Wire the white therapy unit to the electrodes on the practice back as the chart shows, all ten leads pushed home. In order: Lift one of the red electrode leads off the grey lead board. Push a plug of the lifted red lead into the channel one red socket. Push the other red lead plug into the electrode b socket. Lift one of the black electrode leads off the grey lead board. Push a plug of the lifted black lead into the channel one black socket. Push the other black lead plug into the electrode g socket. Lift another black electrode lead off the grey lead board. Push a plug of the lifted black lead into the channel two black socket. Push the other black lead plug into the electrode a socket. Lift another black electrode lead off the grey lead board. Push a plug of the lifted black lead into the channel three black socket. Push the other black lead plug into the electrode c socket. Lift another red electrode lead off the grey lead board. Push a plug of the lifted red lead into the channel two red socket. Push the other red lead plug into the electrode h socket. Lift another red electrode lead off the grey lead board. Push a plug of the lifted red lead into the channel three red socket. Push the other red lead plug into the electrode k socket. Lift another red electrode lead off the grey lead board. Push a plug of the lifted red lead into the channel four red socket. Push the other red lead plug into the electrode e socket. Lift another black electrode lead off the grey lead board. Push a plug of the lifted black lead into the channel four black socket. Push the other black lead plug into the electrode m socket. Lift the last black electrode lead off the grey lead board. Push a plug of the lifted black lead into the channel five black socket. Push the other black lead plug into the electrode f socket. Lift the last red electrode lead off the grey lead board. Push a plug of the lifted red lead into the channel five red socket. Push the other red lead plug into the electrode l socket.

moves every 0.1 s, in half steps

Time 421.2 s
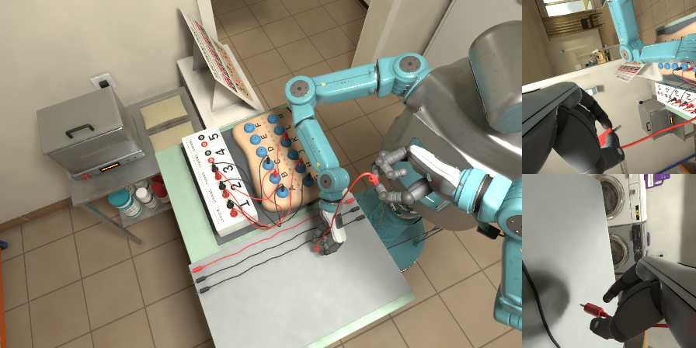C564 R536743307450580467555500417016t515525624i516568626m506543574e524690409 L544629307415553495506500400002t518466606i519443607m507455563e615658258

hold
hold
R497504503491492493500
R495508504481484488500
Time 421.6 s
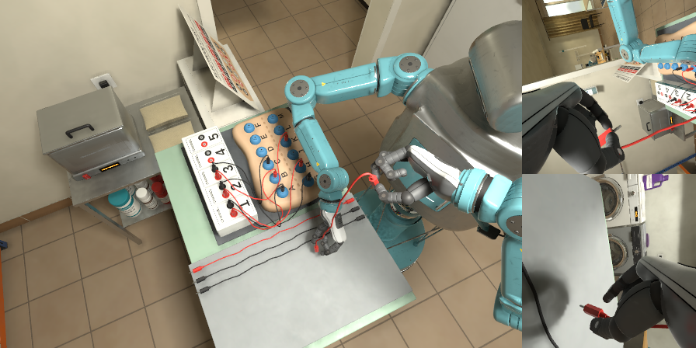C564 R536743307452580464557497418016t515525624i516568626m506543574e524691411 L544629307415553495506500400002t518466606i519443607m507455563e615658258

R492512507476482485500
R492510507478484484500
R493506505486490490500
hold
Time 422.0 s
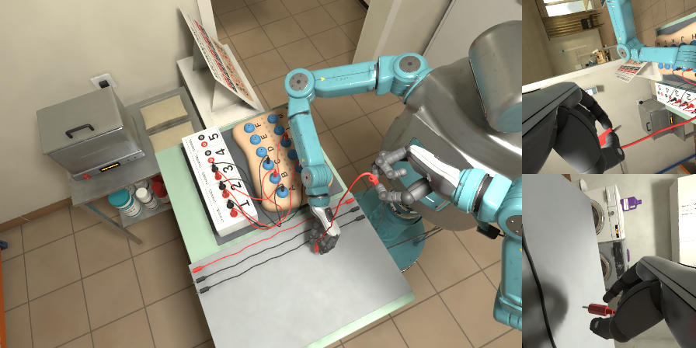C564 R535745307465577447564479426016t515525624i516568626m506543574e524690417 L544629307415553495506500400002t518466606i519443607m507455563e615658258

hold
hold
Rt500505500i500494500
R499500498
Rt500505500i500494500
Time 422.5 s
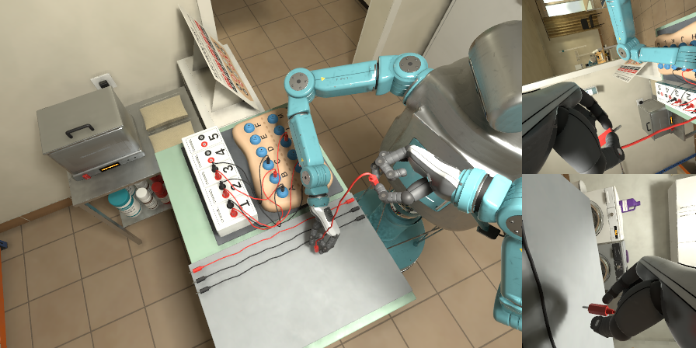C564 R535745307465577447565479427011t515528625i516564626m506543574e524690417 L544629307415553495506500400002t518466606i519443607m507455563e615658258

Rt500505500i500494500
Rt500504500i500494500
Rt500505500
Rt500505500
